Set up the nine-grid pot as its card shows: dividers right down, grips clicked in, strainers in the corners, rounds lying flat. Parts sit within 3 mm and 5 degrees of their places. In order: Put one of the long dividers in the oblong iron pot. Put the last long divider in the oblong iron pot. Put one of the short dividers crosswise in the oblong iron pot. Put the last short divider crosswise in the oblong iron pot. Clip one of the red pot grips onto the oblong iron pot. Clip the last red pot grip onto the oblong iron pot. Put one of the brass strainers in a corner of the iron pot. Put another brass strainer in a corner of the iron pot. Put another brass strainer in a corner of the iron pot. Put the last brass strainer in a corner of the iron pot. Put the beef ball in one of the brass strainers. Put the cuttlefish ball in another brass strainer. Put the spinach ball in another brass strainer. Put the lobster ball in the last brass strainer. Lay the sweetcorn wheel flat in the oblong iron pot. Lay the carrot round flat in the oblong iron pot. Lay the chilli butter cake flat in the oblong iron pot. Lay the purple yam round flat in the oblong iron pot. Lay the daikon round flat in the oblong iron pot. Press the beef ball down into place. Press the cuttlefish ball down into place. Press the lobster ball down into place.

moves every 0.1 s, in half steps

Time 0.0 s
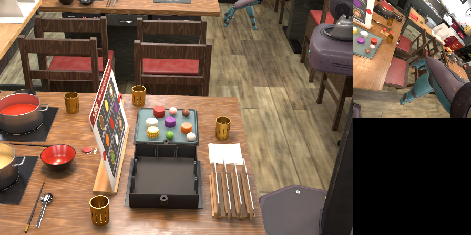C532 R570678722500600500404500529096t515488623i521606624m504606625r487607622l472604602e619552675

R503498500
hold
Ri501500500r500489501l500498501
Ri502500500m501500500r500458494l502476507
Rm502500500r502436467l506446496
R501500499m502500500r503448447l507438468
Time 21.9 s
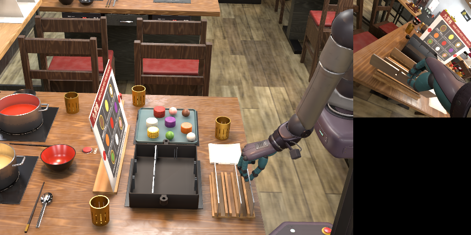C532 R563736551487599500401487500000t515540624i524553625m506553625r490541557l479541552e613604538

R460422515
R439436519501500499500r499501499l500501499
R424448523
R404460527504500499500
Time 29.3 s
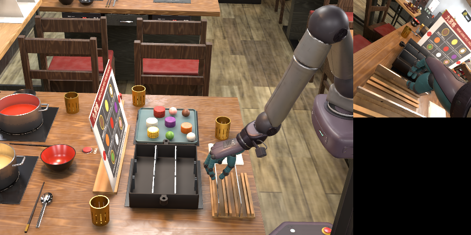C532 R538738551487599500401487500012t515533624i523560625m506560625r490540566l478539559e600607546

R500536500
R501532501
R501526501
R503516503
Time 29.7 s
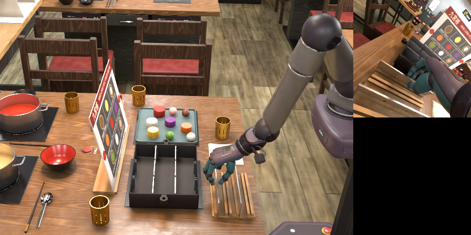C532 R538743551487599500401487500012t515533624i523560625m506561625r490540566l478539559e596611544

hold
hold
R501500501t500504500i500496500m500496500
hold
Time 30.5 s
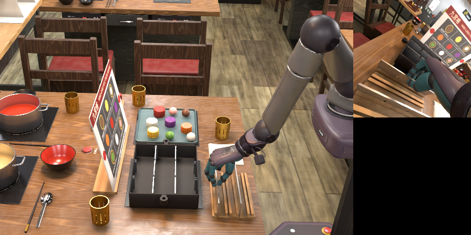C532 R538744551487599500401487500001t515538624i524554626m506554625r490540566l478539559e595612543

Rt500499500i500499500m500501500
Rt501505498i499497499m500499499r500500499
Rt501511496i499495498m500497498r500500497l501500497
Rt501514495i498494497m499494497
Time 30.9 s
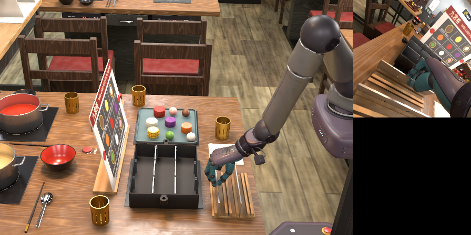C532 R538744551487599500401487500000t515539624i524553626m507554625r490540564l479539558e595612543

Ri498493497r500500497
Rr500500497l501501498
Rl501501498
Rr500500497l500500498
R501494501r500500497l500500498
R501478501
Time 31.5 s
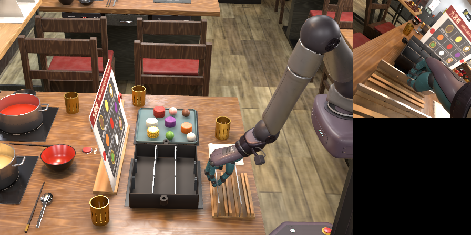C532 R538744551487599500401487500000t515540623i523553625m506553624r490540560l479540554e595612543

R501456501r500501497l500501498
R497432503
R490416504
R477414507r500501499l500501499
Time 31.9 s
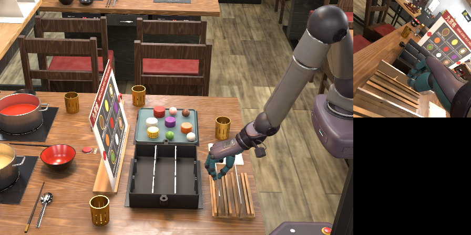C532 R537736551487599500401487500000t515539623i523553625m506553624r490541557l478541552e601605547

R466420507500498500500
R461440508500486500500
R466460507501472501500r499501499
R470474508501460501500
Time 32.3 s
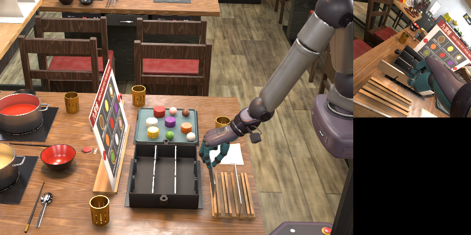C532 R532726552487599499401487494000t515539623i523553625m506553624r490542556l478542551e604599555

R474482507503454503500
R476484506503452503500
R476486506503450503500
R473488506500450503500
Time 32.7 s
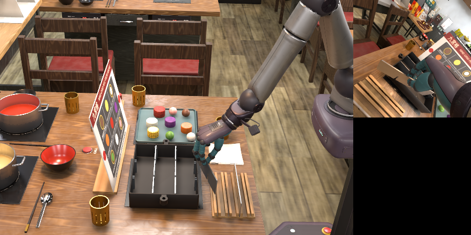C532 R527723552486599498406486469000t515539623i523553625m506553624r490542556l478542551e598597571

R471488507500450503500
R468490510500450503500
R467492508501452501500e463526627
R467494508501456501500
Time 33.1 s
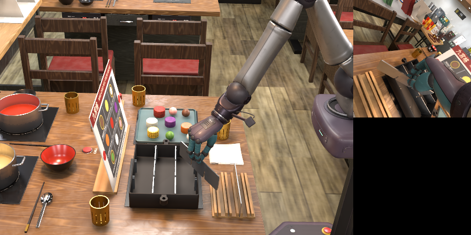C532 R522722553487599495418486444000t515539623i523553625m506553624r490542556l478542551e591599590

R468494507500460503500e469540622
R467494508500464506500e473544608
R467494508500464506500e478538571
R467494508501462504500e479526524
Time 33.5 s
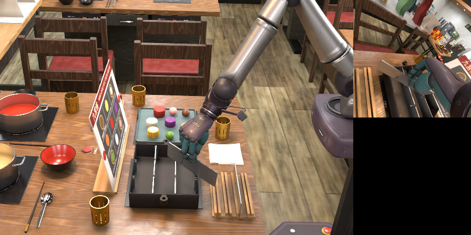C532 R516722554486599492432485428000t515539623i523553625m506553624r490542556l478542551e587605607

R470498508503458503500
R471500507503456500500
R473500508503454500500
R474498507503452500500
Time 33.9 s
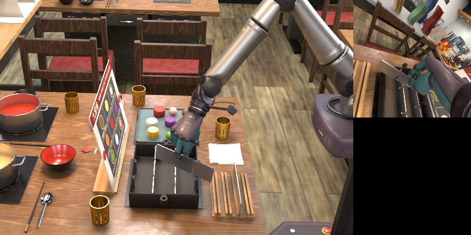C532 R512722554486599490449485416000t515539623i523553625m506553624r490542556l478542551e583608604

R475498509504450502500
R477498507503450503500
R477500507503452503500
R478500506503452503500e463542495
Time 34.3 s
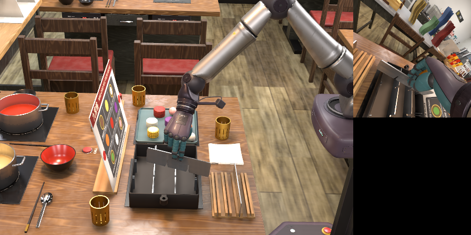C532 R507722555489599488477486404000t515539623i523553625m506553624r490542556l478542551e578613601

R473500506501458501500e463546495
R467500508503464500500e463550495
R460504509501476501500e464550492
R456508507e466548492
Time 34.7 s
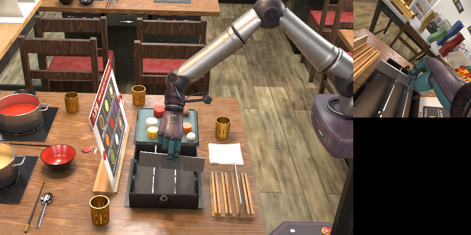C532 R502723556491599487498487401000t515539623i523553625m506553624r490542556l478542551e572620600

R466508507
R480504505500498500500
hold
hold
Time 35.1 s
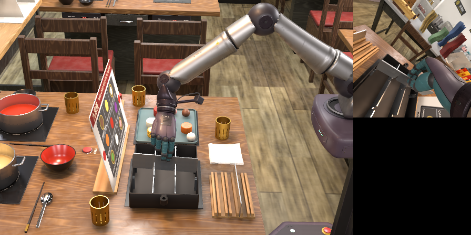C532 R497724556491599487501487401000t515539623i523553625m506553624r490542556l478542551e569624599

Rt500511496r500501500
hold
R503498500
R504502499500502503500
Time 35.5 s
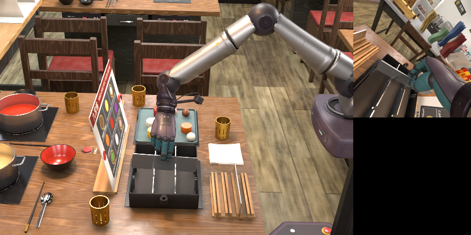C532 R497724557491599487501487401000t514539623i523553625m506553624r490543556l478542551e569624599

R506508497501504504500
R506514497
R504520499
R503524500
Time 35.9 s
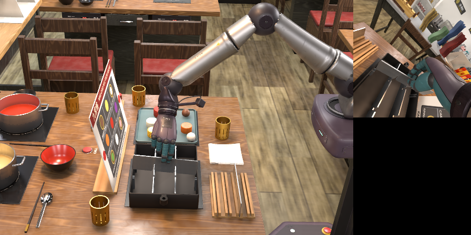C532 R497726556489599488499488401000t514539623i523553625m506553624r490543556l478542551e569624599

R501524501
R504522502500500497500
R504518502500500494500
R501518501499500490500
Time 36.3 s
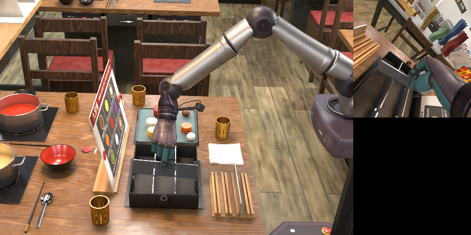C532 R498730556490599488499488401000t514539623i523553625m506553624r490543556l478542551e567627599

R497518500501500489500
R496520501499500487500
R496518501
R499512501500500494500
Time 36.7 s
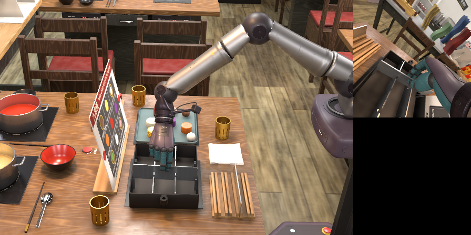C532 R497734556497599488498488401000t514539623i523553625m506553624r490543556l478542551e565632597

hold
hold
hold
R501514501
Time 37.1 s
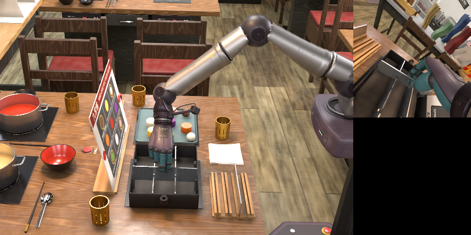C532 R497735556498599488498488401000t514539623i523553625m506553624r490543556l478542551e564633597

R499530501499500499500
R499542501e484540506
R499544501e485540508
R501536501
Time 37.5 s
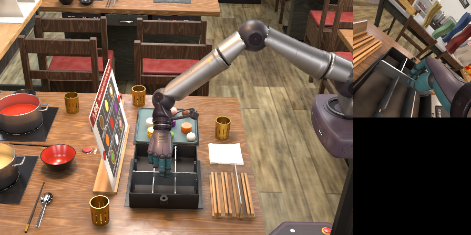C532 R497741556499599488498488401000t514539623i523553625m506553624r490543556l478542551e562638598

R501526501
hold
hold
hold
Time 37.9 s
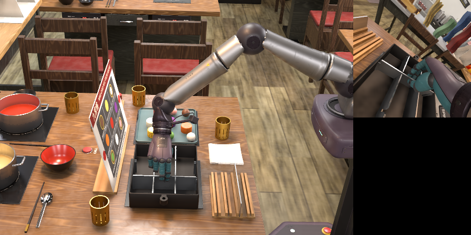C532 R496744556499599488498488401000t514539623i523553625m506553624r490543556l478542551e562640598

R501502501t501508497i499495498m500496498
Rt500503499i500498499m500499499
Rt500499500i500501500m500501500
Rt500497500i500503500m500503500
Rt500496500i500504500m500504500
hold
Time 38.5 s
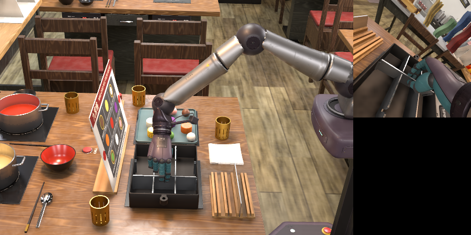C532 R496745556498599488498488401004t514537623i523555625m506556624r490543556l478542551e562640598

Rt500499500i500505500m500503500r500499502l500499501
R503498500t500499501m500502501r500499504l500498504
R503494500t501499501m500502501l500499503
R503478500r500499506l501499505
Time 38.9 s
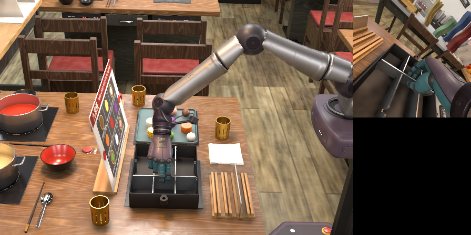C532 R496745556498599488498488401010t514534624i523560625m506559625r490542560l478540554e562640598

R506458500t501499500r500499505l501499504
R516444499500502500500i501500500r500499505l501499504
R528442499500508500500r500500502
R536456498500522500500r500500502
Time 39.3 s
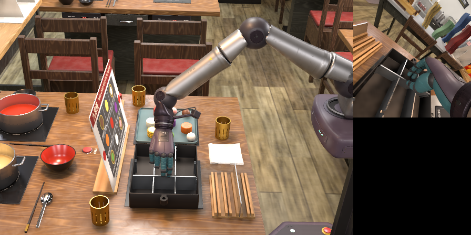C532 R498737556498599488497488401011t515534624i524560625m506560625r490540565l479539559e564633598

R540472497500534500500l500500501e534434517
R548486497500544500500m501501500
R557494495500546500500
R564498496500548500500
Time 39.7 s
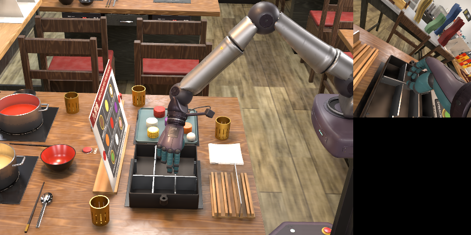C532 R505734555496599488476488404011t515534624i524560625m506560625r490541566l478539560e570622601

R568498495499550501500
R568500495499550501500
R568500495500548500500
R558500496500540500500
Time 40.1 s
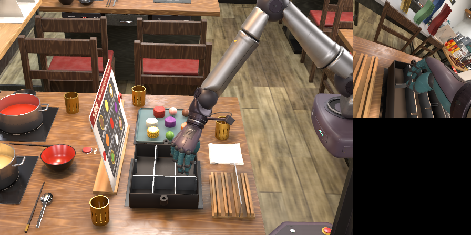C532 R514734554492599489453486413011t515534624i524560625m507561625r490541566l478539560e577616608

R551500497500532497500e525508576
R547500496499524496500e517496531
R541500495499522496500e513472470
R546500494500528497500e512446403
